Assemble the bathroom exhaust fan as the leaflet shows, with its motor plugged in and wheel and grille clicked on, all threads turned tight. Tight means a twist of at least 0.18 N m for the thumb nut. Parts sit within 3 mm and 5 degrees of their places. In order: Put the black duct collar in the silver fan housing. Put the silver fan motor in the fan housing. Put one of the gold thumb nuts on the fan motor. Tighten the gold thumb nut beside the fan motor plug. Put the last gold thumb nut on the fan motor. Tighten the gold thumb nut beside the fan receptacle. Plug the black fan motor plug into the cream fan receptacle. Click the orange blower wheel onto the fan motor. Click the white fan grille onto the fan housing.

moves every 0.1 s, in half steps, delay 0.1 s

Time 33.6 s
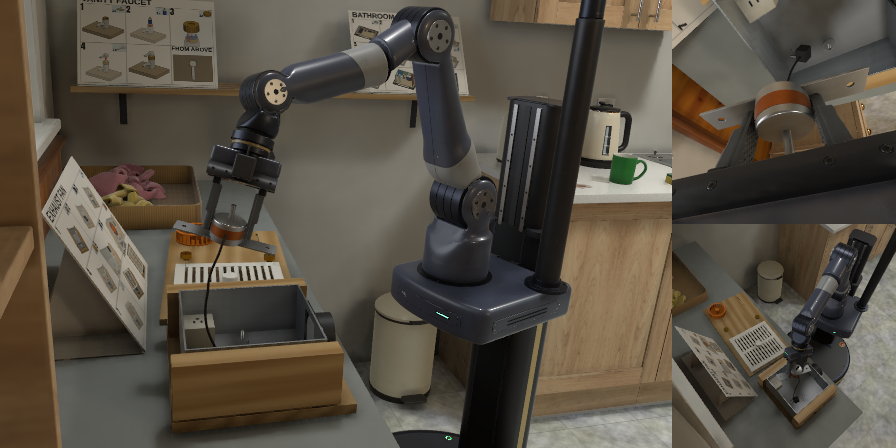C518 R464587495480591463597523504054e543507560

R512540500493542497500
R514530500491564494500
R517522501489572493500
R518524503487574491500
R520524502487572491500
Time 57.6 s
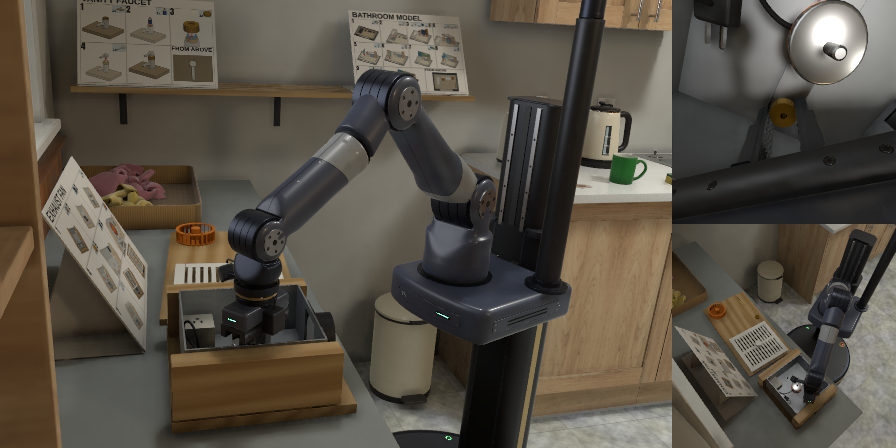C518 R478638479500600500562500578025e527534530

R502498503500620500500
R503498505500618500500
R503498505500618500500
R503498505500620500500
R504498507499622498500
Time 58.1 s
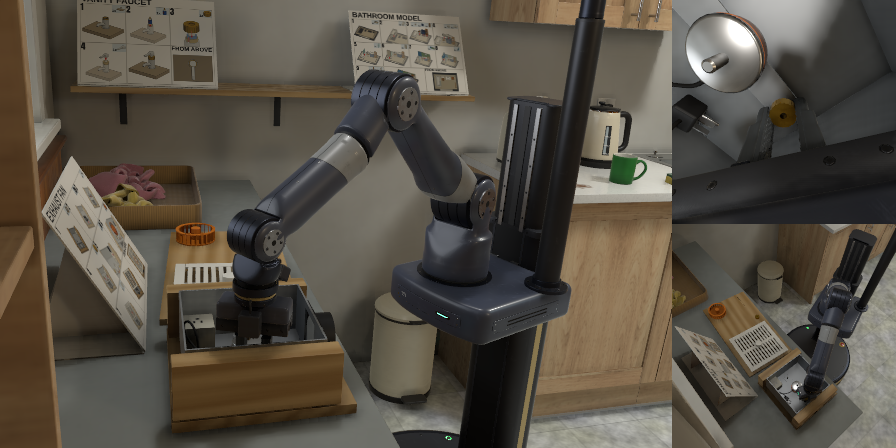C518 R478638479500600500594500467025e527534530

R506498506499620498500
R506498506499620498500
R508498505501620497500
R508498505501620497500
R508498505499620498500
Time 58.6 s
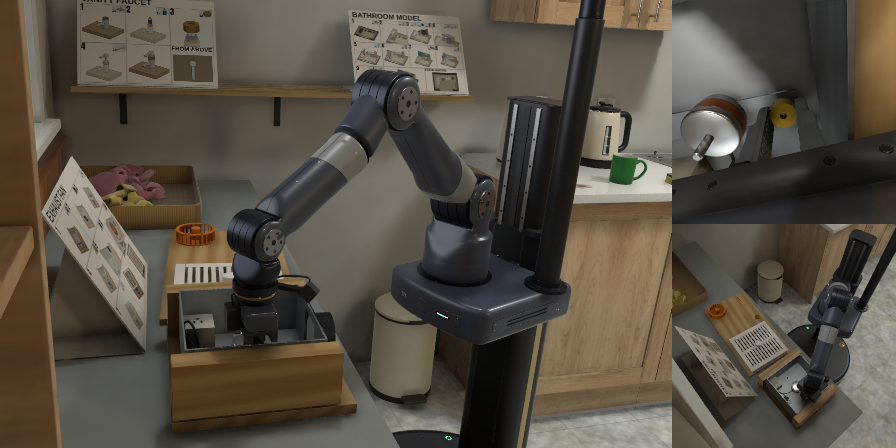C518 R477638479499600500522500402025e527534530

R508498502499620498500
R508498502498620497500
R508498502498620497500
R507498500499620498500
R507498500499622498500
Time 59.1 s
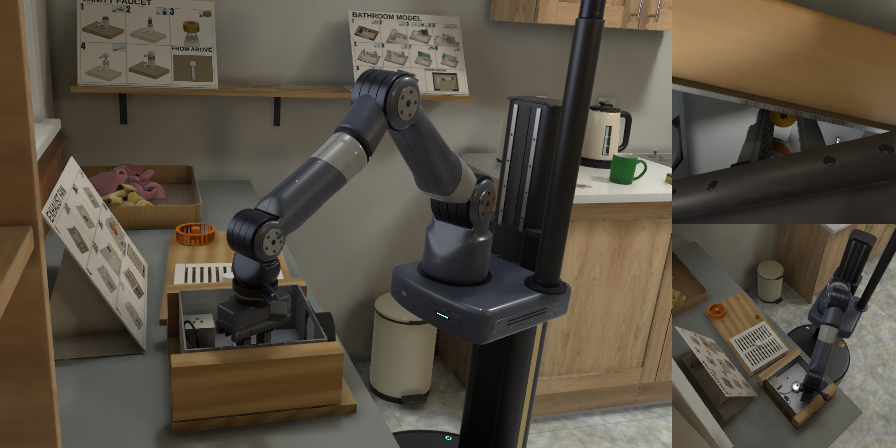C518 R477638480500600500415500447025e527534530

R506498499499618498500
R506498499497620499500
R504498500497622499500
R504498500499594498500
R504498500499546498500
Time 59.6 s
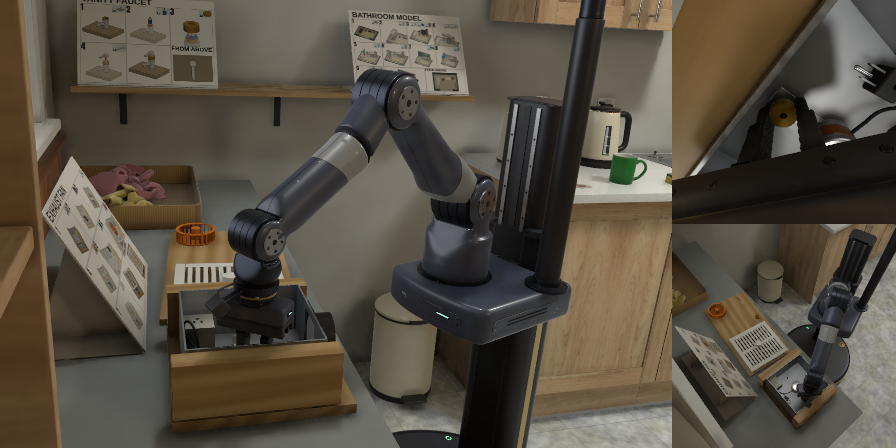C518 R478638480500600500409500541025e527534530

hold
hold
R503498498499500498510
R503498498499500498507
R503498501
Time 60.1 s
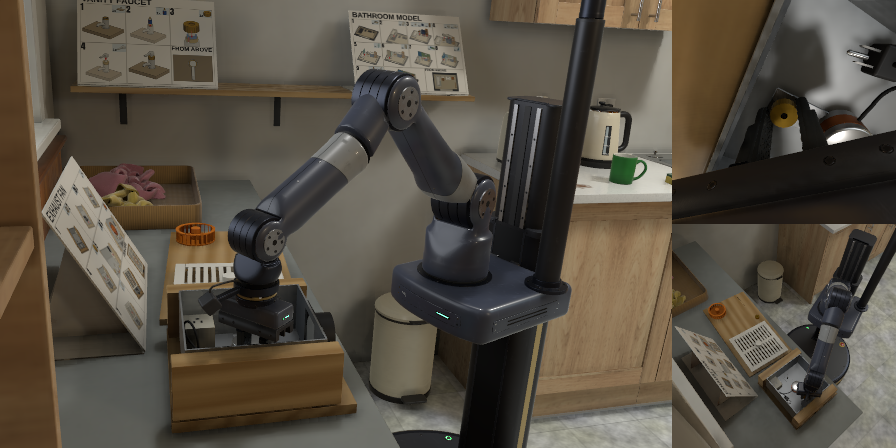C518 R478638479500600500414500552031e527534530

hold
R499496503498490501500
R501498502498450501500
R501498502500406500500
R501498502500386500500
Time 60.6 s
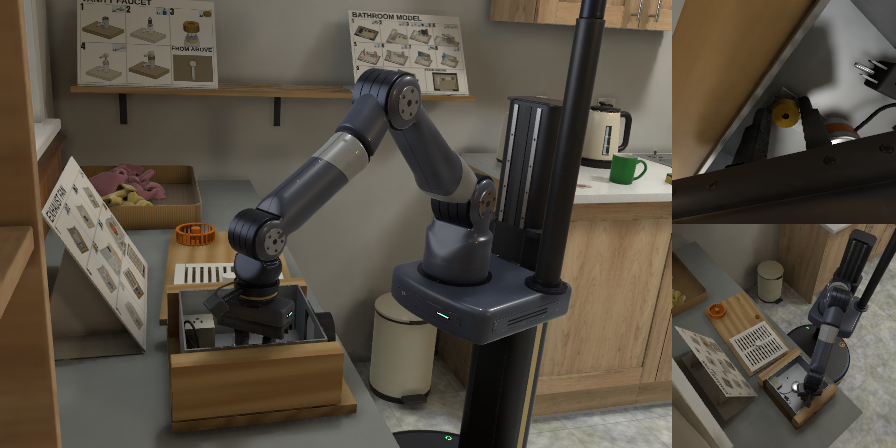C518 R478638479500600499404500528032e527533530

R501498502500382500500
R502498503501380502500
R501498502501378502500
R501498502500380500500
R499498503500380500500
